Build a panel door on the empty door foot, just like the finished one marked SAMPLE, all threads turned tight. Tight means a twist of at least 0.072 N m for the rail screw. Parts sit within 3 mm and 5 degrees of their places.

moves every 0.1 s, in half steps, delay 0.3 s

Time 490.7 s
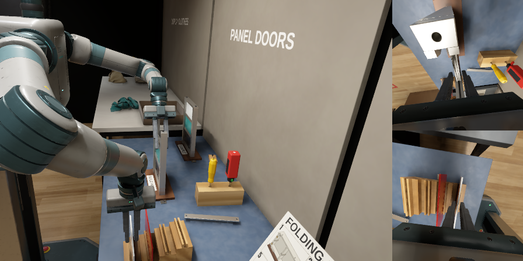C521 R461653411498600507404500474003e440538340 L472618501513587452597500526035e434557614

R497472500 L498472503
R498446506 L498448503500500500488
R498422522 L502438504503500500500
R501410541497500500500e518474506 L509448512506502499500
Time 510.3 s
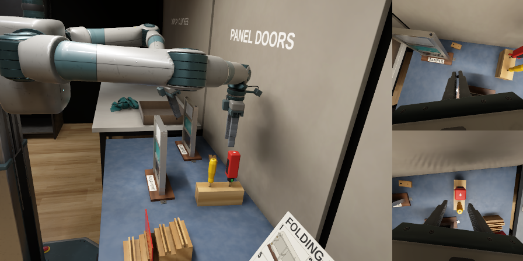C521 R541604493499600500506500400064e492525423 L484596550534591523553501415008e440513613

L431474461e516476470
R497500500 L457502477e516502480
L479518488
L492518497
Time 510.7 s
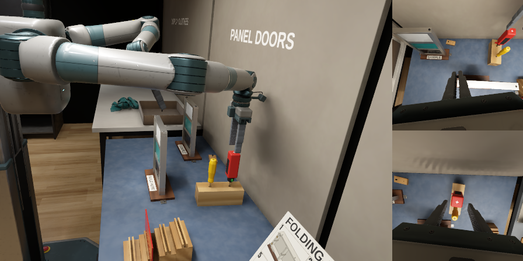C521 R545609491499600500515500401064e492528425 L466586539539590518543500410008e441503608

hold
hold
hold
hold
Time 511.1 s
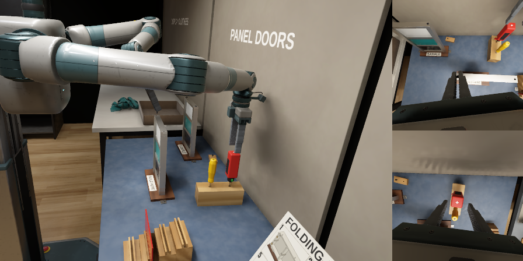C521 R545609492500600500515500401064e492528425 L464588538538591518543500410008e443505606

hold
hold
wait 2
L497502500
L496506502
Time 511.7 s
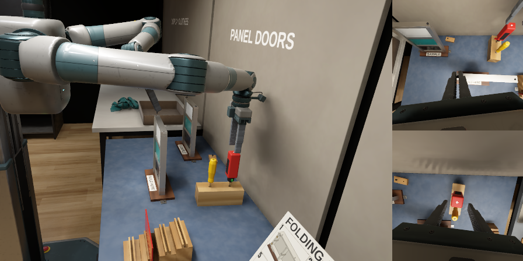C521 R545609492500600500515500401064e492528425 L464588538538591518543500410008e443505606

L498510503
L498510503
L497510500
L497508500
L497508500
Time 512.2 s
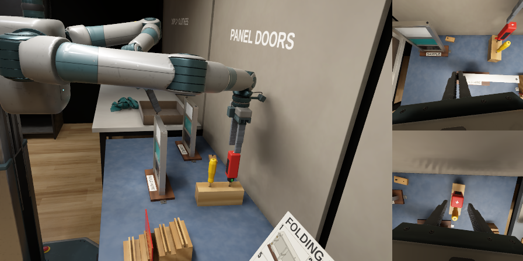C521 R545609492500600500515500401064e492528425 L464590538538591518543500410008e443506607

L497506500
L497506500
L497508500
L497510500
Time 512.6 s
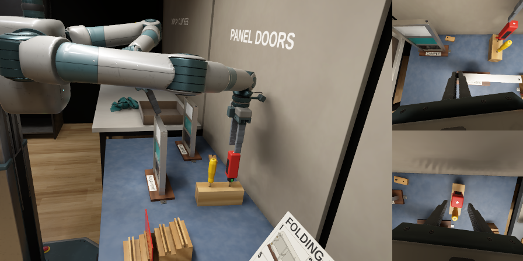C521 R545609492500600500515500401064e492528425 L464592538538591518543500410008e443508607

L498510499
hold
L497498500
L497498500
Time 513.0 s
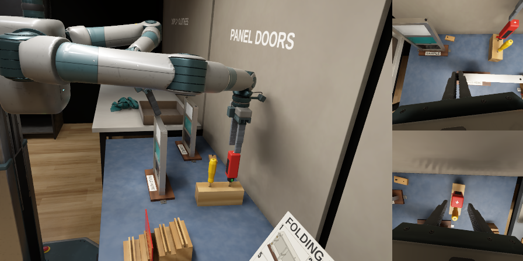C521 R545609492500600500515500401064e492528425 L464593538539590518543500409008e443509607

hold
hold
hold
hold
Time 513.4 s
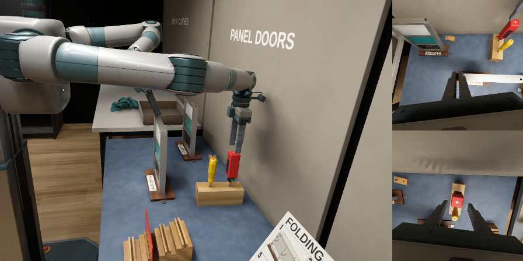C521 R545609492500600500515500401064e492528425 L464593539538591518543500410008e443509607

L496498499500500500514
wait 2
L498484499
L498466499
L512464507500498500500
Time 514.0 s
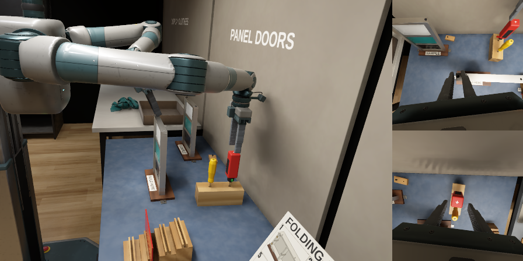C521 R545609492500600500515500401064e492528425 L464593539538591519543501410022e443509607

L526480518501494498500
L552512534502488497500
L575538547502484497500
L591556556502482497500
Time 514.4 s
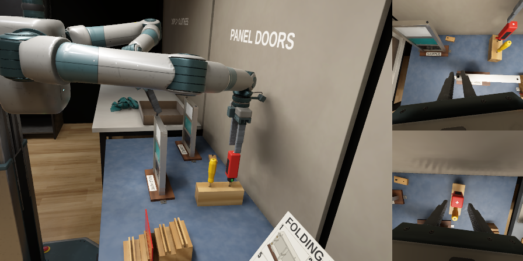C521 R545609492500600500515500401064e492528425 L464589539538591519543500410022e442506607

L594564559502480497500e496546518
L592570557502480497500
L591572556502480497500
L589574555501480496500
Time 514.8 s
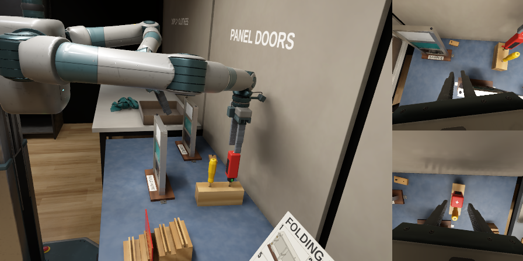C521 R545609492500600500515500401064e492528425 L476594546537590523550501414022e441510611

L588578556502480494500
L587580558506480492500
L585582557510480490500
L581584556511480489500
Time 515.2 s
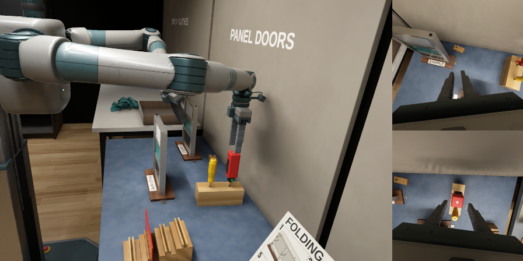C521 R545609492500600500515500401064e492528425 L495609557534589529562502422022e442522612

L579584555514480486500
L578586556515480484500
L576586555518482484500
L576588555518482484500
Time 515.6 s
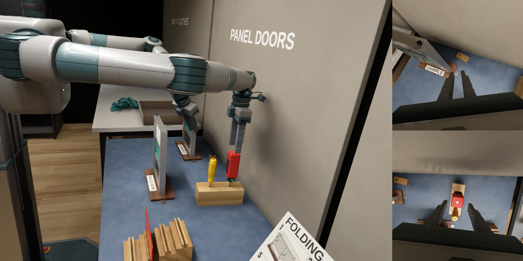C521 R545609492500600500515500401064e492528425 L508622567534586537571503429022e444530608

L574590555516482482500
L568588553514482483500
L558584549512484484500
L543568536509490489500
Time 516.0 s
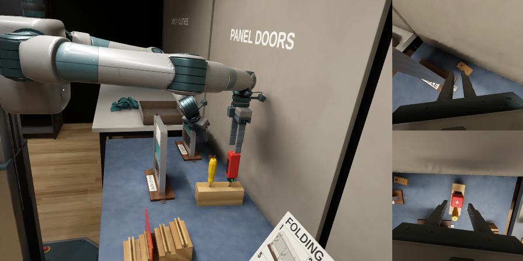C521 R545609492500600500515500401064e492528425 L524640579535578552580503440022e450546596

L525550523
L511528511501500496500
hold
hold
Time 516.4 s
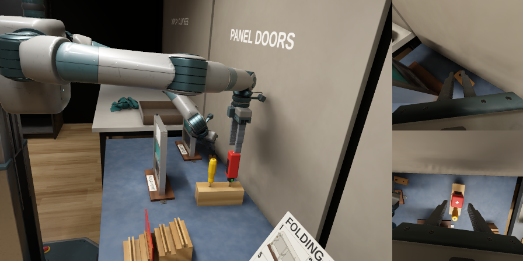C521 R545609492500600500515500401064e492528425 L533653586536572560585501448022e451557587

hold
L502512501
L503524505501498498500
L504532508
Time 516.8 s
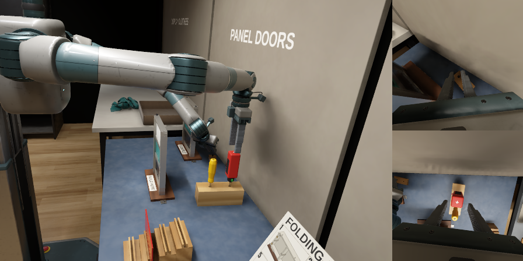C521 R545608492500600500515500401064e492528425 L535657588537571560585500448022e451560585

L504526508
L502516504
hold
hold
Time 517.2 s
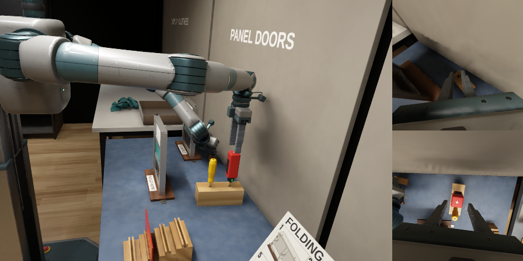C521 R545609492500600500515500401064e492528425 L536661589536570561586500449022e450564581

L496498502500500500478
hold
hold
hold
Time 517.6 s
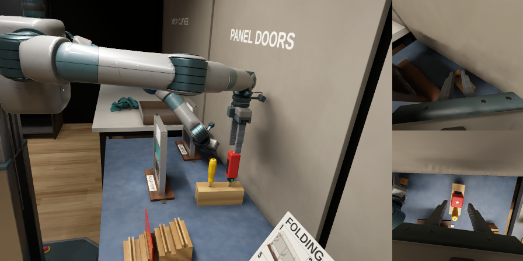C521 R545609492500600500515500401064e492528425 L536663589537570561586500449022e450565580

L497494500
L497478498
L493458492
L485434473497504500500
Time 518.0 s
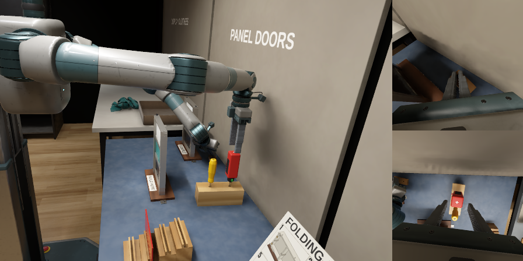C521 R545609492500600500515500401064e492528425 L536663589537570561586500449008e450565580

L476418450496508502500
L468406431496516505500
L462402419495522506500
L460400415495526506500
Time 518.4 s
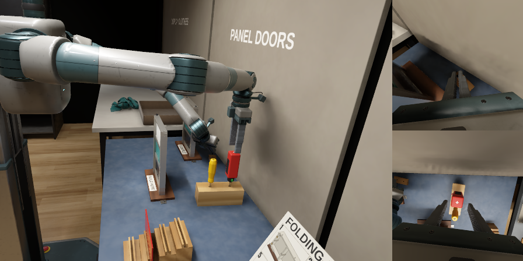C521 R545609492500600500515500401064e492528425 L535656587537571560585500447008e451560584

L458400411495528506500
L458400411495528506500
L459400409496528505500
L458400411496528505500
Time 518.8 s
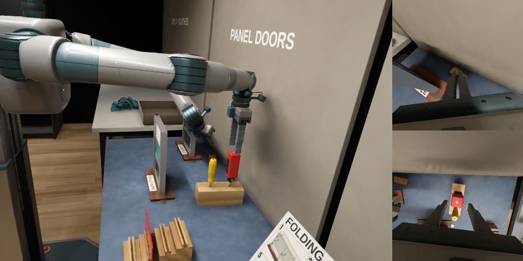C521 R545609492500600500515500401064e492528425 L528636571544574551576500435008e451543593

L458400411498528503500
Re499504507 L455398411496528502500e504426495
L454400410497528500500
L447406410497530500500
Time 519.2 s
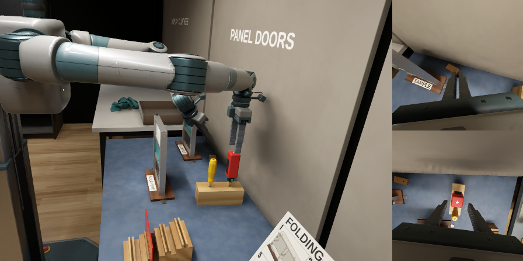C521 R545609492500600500515500401064e492528425 L521619555550576541563500422008e452530595

L439414406500530500500
L431426403501530498500
L424438399501528498500
L421448397501528496500
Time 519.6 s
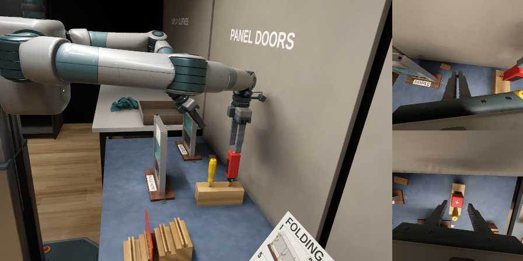C521 R545608492500600500515500401064e492528425 L514604541556576531550499413008e452520594

L419454396501528496500
L418458394502530494500
L416462393502528494500
L415466395503528492500
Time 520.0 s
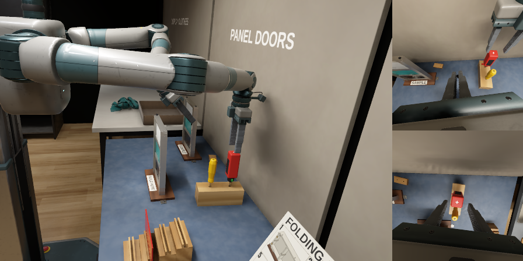C521 R545609492500600500515500401064e492528425 L499592521563575520532499405008e455511586

L416470396502526494500
L427480409502520494500
L439490426500512497500
L462506455
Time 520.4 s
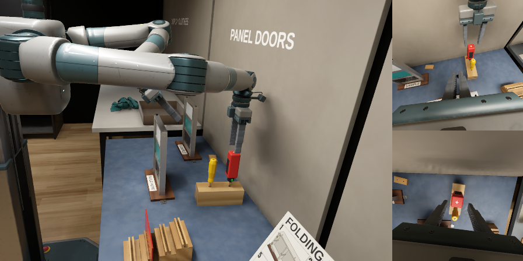C521 R545609492500600500515500401064e492528425 L487587504568572511517499401008e458508575

L479518478500502500500
L492518497
hold
hold
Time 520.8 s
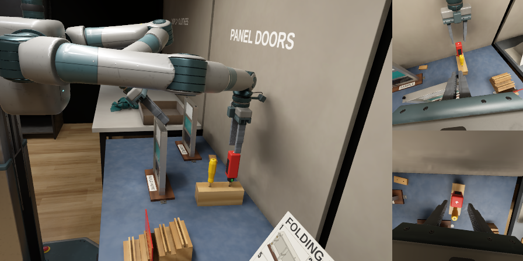C521 R545609491500600500515500401064e492528425 L477586491570571506509500400008e461509559

hold
hold
hold
hold
hold
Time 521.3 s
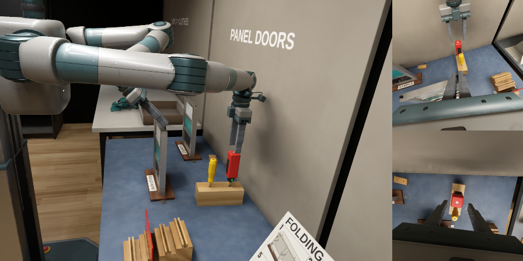C521 R545609491500600500515500401064e492528425 L477588491570571506509500400008e461510559

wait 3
L498500503
hold
hold
L496498502
hold
hold
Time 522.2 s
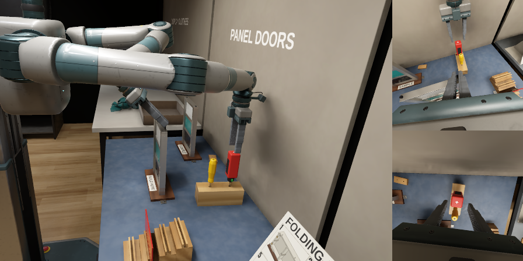C521 R545609491500600500515500401064e492528425 L477588491570571506509500400008e461510559

L496498502
L492500504
L488502506
L488506506
L492508504
L496510502
L497508500
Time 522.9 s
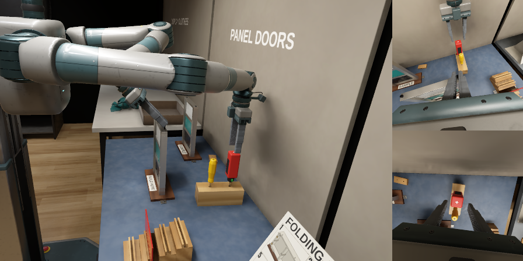C521 R545609491500600500515500401064e492528425 L476588492570571506509500400008e461510559

L500508500
L500506500
L496498502
L496498502
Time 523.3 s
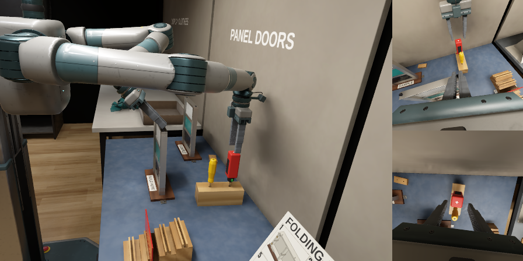C521 R545609491500600500515500401064e492528425 L476590492570571506509500400008e461512558

hold
hold
hold
hold
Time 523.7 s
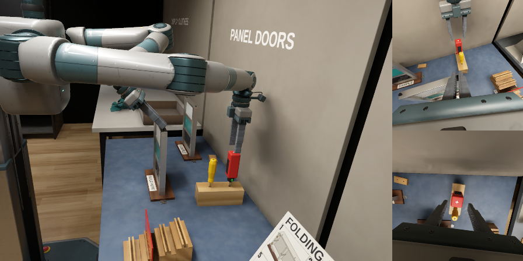C521 R545609491500600500515500401064e492528425 L476590492570571506509500400008e461512558

hold
L503490500
L507484498
L507484498
